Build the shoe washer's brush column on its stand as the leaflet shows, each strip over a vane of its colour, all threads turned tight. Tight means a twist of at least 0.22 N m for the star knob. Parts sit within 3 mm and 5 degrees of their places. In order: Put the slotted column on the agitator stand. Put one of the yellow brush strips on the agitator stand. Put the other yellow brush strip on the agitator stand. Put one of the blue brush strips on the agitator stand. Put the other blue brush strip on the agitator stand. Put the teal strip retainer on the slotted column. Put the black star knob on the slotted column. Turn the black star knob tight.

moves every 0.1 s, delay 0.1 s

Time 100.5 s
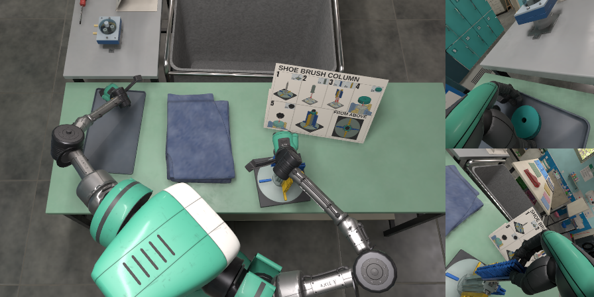C569 R551796363522597505494496600011t516533624i524558626m507559626r490543556l478542551e591740267 L393876453507599511576501435070t515496625i524411625m506411625r490460566l479460559e384783364

Rt501511497m500495498
hold
hold
R499500500500499498500i499494498 Lt500498500i500503500m500503500
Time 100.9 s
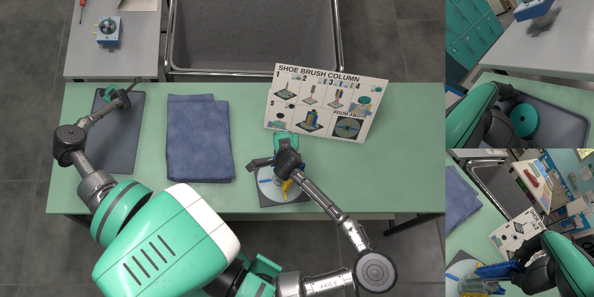C569 R551796363522597505494496600011t516532624i524558626m507559626r490543556l478542551e591740266 L393877453507599511576502435070t515496625i524411625m506411625r490460566l479460559e384783364

R498501500500499497500 Lt500492500i500509500m500508500
R498502500500499497500t501511497 Lt500489500i500512500m500512500
R498503500500499498500 L500501500499501499500t500489500i500512500m500512500
R499504500 Lt500490500i500505500m500510500
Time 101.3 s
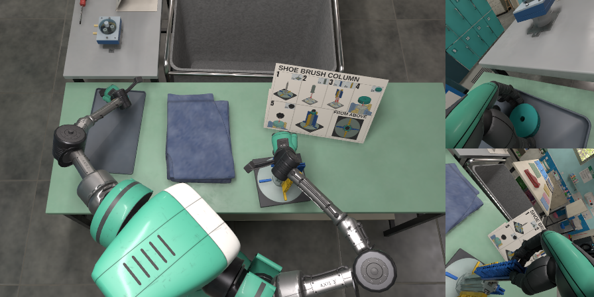C569 R551797363525597506493496600011t516532624i524558626m507559626r490543556l478542551e591739268 L393877453507599511576502435054t515489625i524420625m507418625r490460566l479460559e384783364

R499504500 Lt500495500m499500500
Rt502510497m499496498 L501501500500500500500t502481497i499509499m499503499r500500497l500500498
Lt503469493i498516497m499510497
Lt503467492i498518497m500512497r500500497l501500497
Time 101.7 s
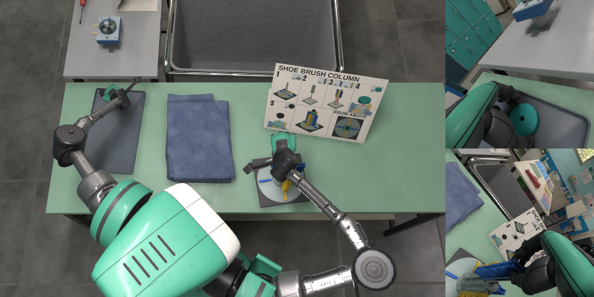C569 R551798363525597506492496600011t516532624i524558626m507559626r490543556l478542551e591740268 L393877453507599511575502434049t515486625i524421626m506421625r490460565l478460558e384783364

Rt501511497 Lt503466491i498522496m500517496r500500497
Rt501512497m500495498 L500497499r500500497l501499498
L500492500500499499500i497522495r500500497l500500498
L500483501r500500497l500500498
